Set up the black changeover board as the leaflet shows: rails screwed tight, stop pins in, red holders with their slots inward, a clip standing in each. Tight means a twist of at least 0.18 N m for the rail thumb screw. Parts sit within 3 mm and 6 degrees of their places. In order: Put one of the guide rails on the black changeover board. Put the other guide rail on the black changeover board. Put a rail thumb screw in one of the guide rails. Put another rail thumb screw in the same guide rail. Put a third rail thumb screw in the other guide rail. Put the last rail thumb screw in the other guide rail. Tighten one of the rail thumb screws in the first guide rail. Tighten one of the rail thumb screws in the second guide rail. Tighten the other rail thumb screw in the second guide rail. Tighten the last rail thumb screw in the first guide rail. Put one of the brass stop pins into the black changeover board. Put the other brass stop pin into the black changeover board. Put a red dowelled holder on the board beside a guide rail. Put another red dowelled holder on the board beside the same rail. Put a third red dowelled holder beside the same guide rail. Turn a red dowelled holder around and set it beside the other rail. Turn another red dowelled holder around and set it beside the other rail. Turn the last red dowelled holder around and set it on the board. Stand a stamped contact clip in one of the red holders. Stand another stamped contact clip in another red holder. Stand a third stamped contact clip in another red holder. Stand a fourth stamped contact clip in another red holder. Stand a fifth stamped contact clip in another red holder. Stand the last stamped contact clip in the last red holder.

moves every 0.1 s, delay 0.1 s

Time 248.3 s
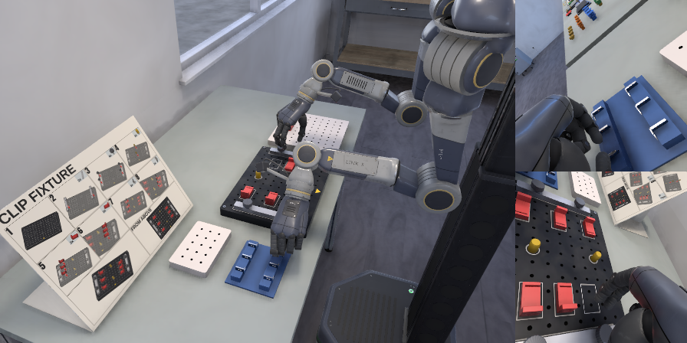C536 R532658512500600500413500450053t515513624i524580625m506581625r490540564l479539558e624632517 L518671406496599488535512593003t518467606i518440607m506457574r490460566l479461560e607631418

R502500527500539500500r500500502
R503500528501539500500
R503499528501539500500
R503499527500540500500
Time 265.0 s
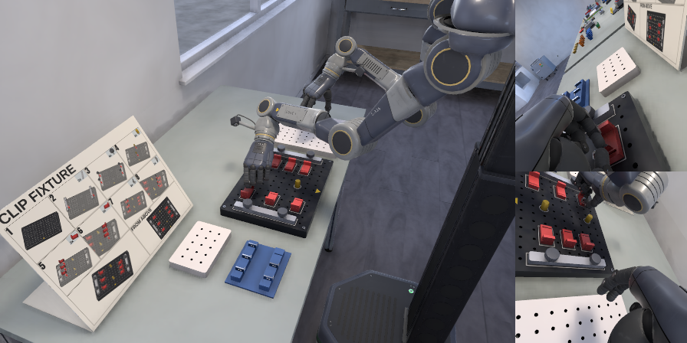C536 R555651542500600500415500448080t515499624i524594625m506594625r490540566l479539559e630632516 L500671466493596474526527593000t518462606i519448608m506457568r490458560l479459555e563617447

L500503500
hold
hold
hold
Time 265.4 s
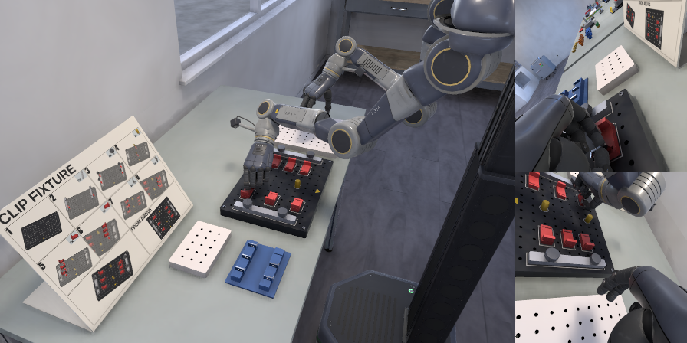C536 R555651542500600500415500448080t515499624i524594625m506594625r490540566l479539559e630632516 L500672466493596474526527593000t518462606i519448608m506457568r490458560l479459555e563617447

L501501498
hold
L501501499t500499500i500501500
Lt500501500i500499500
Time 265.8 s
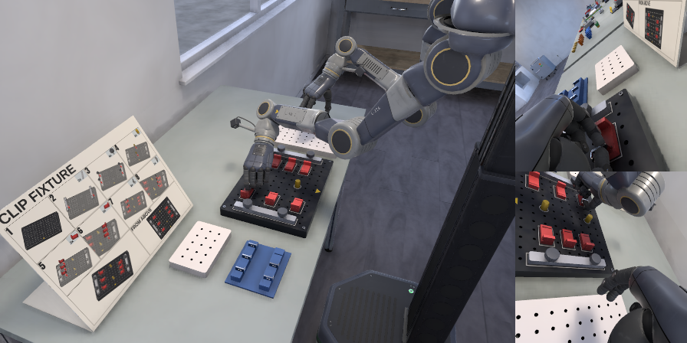C536 R555651542500600500415500448080t515499624i524594625m506594625r490540566l479539559e630632516 L500673466493596474526527593000t518461606i519448608m506457568r490458560l479459555e563617447

Lt500503500i500498500
Lt500505501i500497500
Lt500506501i499496500
Lt500507503i499494500m500500502r500500502l500500502
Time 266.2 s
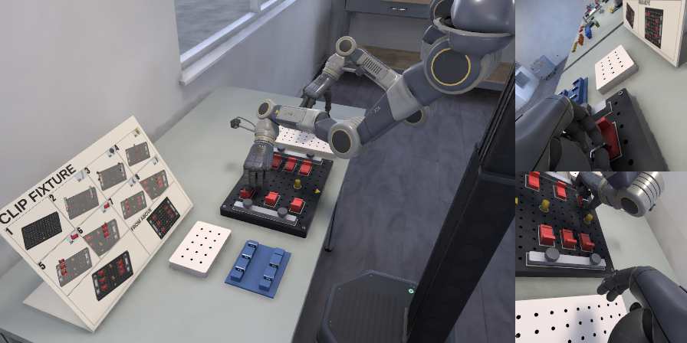C536 R555651542500600500415500448080t515499624i524594625m506594625r490540566l479539559e630632516 L500673466493596474526527593000t518463605i519446608m506457568r490458560l479459555e563617447

Lt500507502r500502503
Lt500506501m500500502r500502503
Lt500502500m500500502r500501503l500500502
L500498499t500497499i500499500m500500502
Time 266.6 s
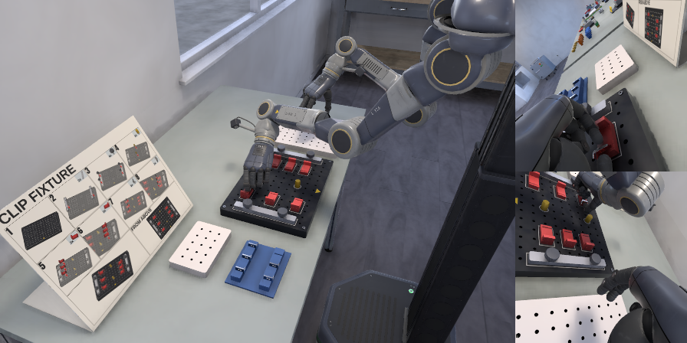C536 R556651542500600500415500448080t515499624i524594625m506594625r490540566l479539559e630632516 L500673466493596474526527593007t518470607i518440608m506457570r490460563l479459557e563617447

L500493499t500496499m500500502
L501487498m500500502r500500501l500501501
L502480495m500500502
L503475489501500500500
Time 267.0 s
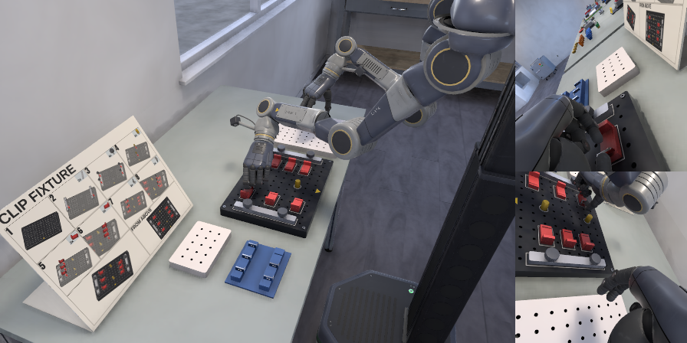C536 R555651542500600500415500448080t515499624i524594625m506594625r490540566l479539559e630632516 L500670466493596474526527593004t518467606i518439608m506457573r490460565l479460558e563617447

L506480474502500500500l500501501
L509488459502501500500
L511495452502502499500
L511499451502502499500
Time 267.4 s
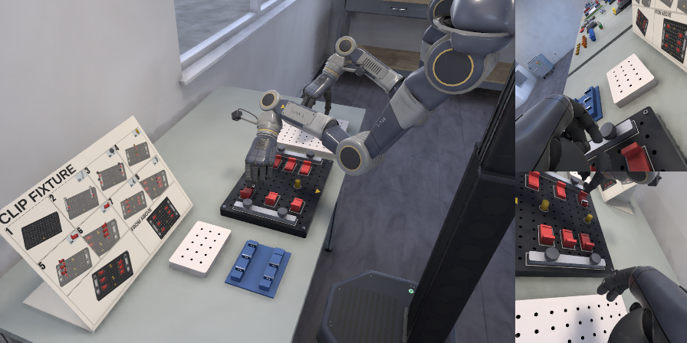C536 R555651542500600499415500448080t515499624i524594625m506594625r490540566l479539559e630632516 L503662453493597478527524593004t518467606i518439608m506457574r490460566l478461560e571626433

L511500451502501499500
L511500451502501499500
L510499452502502500500
L511499452502502500500
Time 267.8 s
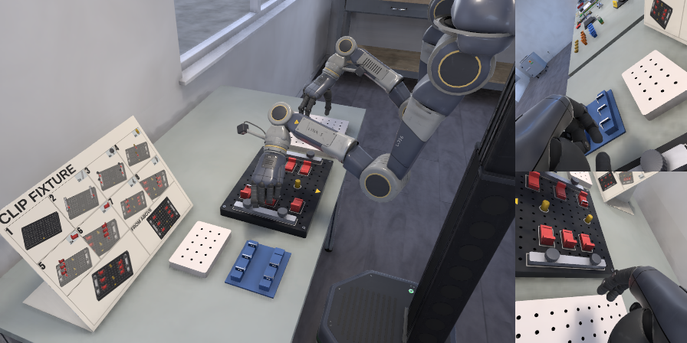C536 R555651542500600500415500448080t515499624i524594625m506594625r490540566l479539559e630632516 L507662434494598481530520593004t518467606i518439608m506457574r490460566l478461560e581630423

L511500451502502499500
L511500451502501499500
L511500452502501500500
L510503455502502500500
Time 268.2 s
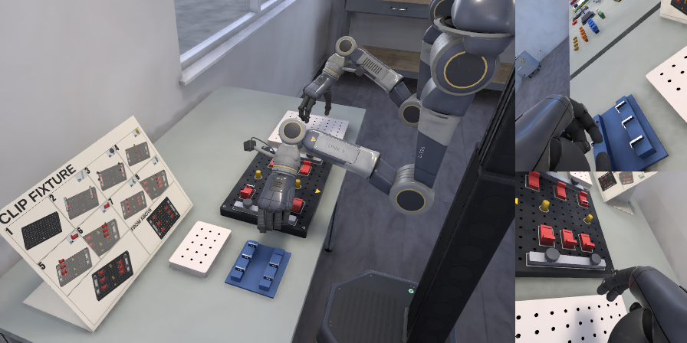C536 R555651542500600500415500448080t515499624i524594625m506594625r490540566l479539559e630632516 L511662412495599485533515593004t518467606i518439608m506457574r490460566l478461560e594632416

L508513465502502500500
L506521477
L503520489500500500500
L502515497
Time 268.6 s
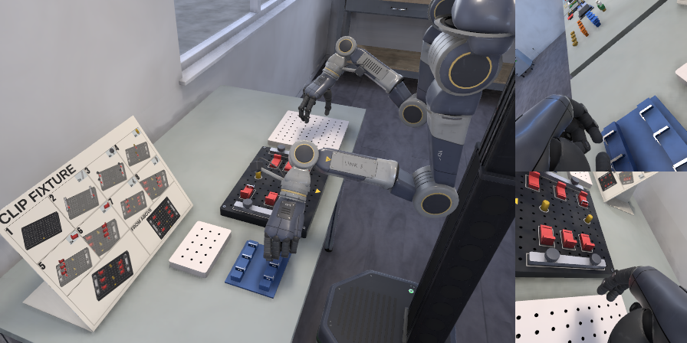C536 R555651542500600500415500448080t515499624i524594625m506594625r490540566l479539559e630632516 L515667397495599489535512593004t518467606i518439608m506457574r490460566l478461560e604632415

L501508500
hold
hold
hold
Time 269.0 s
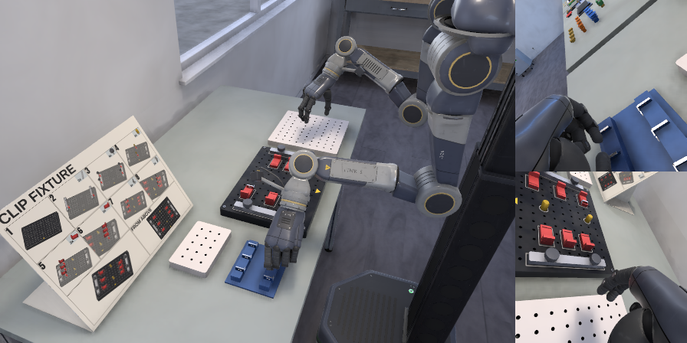C536 R555651542500600500415500448080t515499624i524594625m506594625r490540566l479539559e630632516 L515671396496599488535512593004t518467606i518439608m506457574r490460566l478461560e605632414

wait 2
L500500501
hold
L501499501
hold
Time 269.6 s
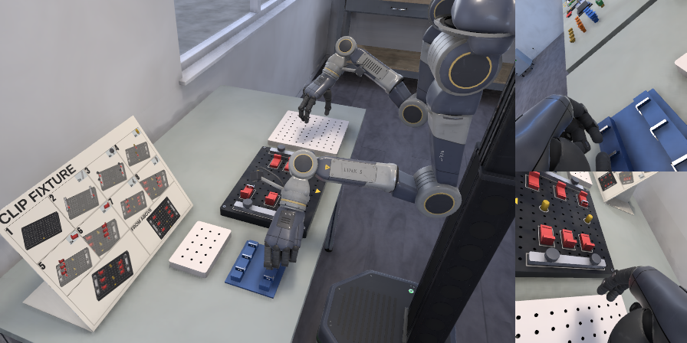C536 R555651542500600500415500448080t515499624i524594625m506594625r490540566l479539559e630632516 L515671396496599488535512593004t518467606i518439608m506457574r490460566l478461560e605632415

hold
L501503499
L501507499501500499500
L501509499
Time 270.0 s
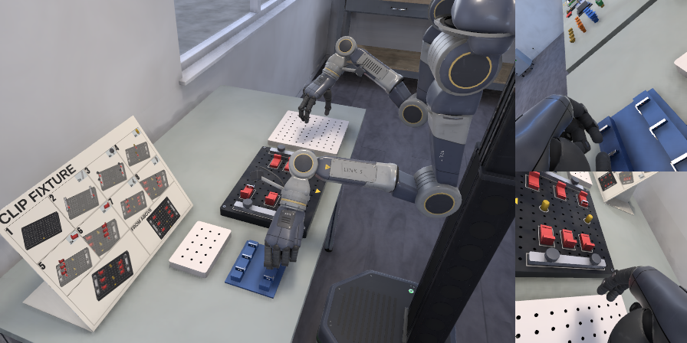C536 R555651542500600500415500448080t515499624i524594625m506594625r490540566l479539559e630632516 L515672396495599488535512593004t518467606i518439608m506457574r490460566l478461560e605632414

L500509499
L501508499
L501507500
L501504500
